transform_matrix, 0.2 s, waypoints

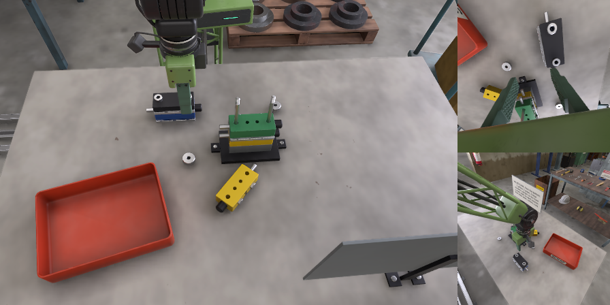R 740 -86 120, 0 0 -100, -99 12 0, 61. Base. Camera 1205 -108 638, -52 13 -85, 21 98 3
matrix: -0.119 -0.993 -0.004 0.740 -0.993 0.119 0.002 -0.086 -0.002 0.005 -1.000 0.120; gripper: 0.061
base: 0.000 0.000 0.000

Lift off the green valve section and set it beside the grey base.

matrix: -0.119 -0.993 -0.001 0.778 -0.993 0.119 0.003 -0.050 -0.003 0.002 -1.000 0.138
